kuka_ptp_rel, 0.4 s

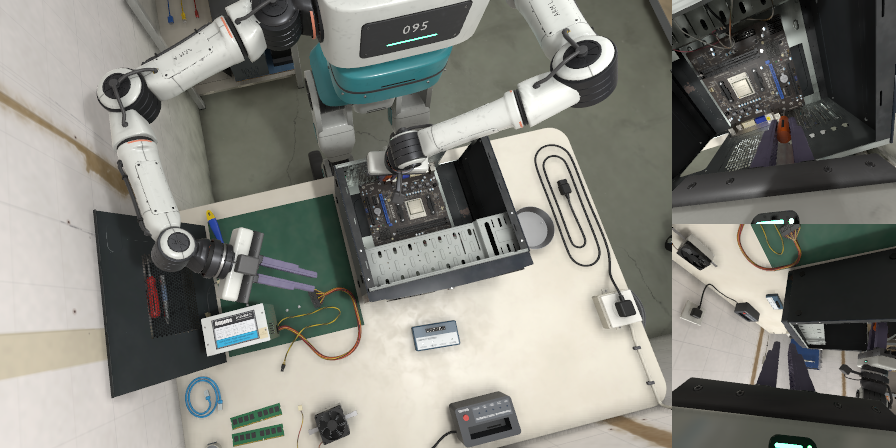R joints 80 77 -80 87 140 -61 -70, 531 -305 1020, 36 77 -53, -91 42 0, 16. L joints 108 -4 -119 100 -64 58 77, 301 -57 849, -17 0 -99, -19 -98 3, 20. Torso joints 346. Base. Camera 609 -260 1802, -22 5 -97, 25 97 -1

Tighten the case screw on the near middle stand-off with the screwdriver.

R: PTP_REL {A1 -0.17, A2 0.00, A3 -0.06, A4 0.01, A5 0.07, A6 0.15, A7 -0.21}
L: PTP_REL {A1 -5.22, A2 2.50, A3 4.52, A4 -0.21, A5 -5.93, A6 5.20, A7 -48.07}
L: GRIP(0.0)
SET_torso({t1 1.6})
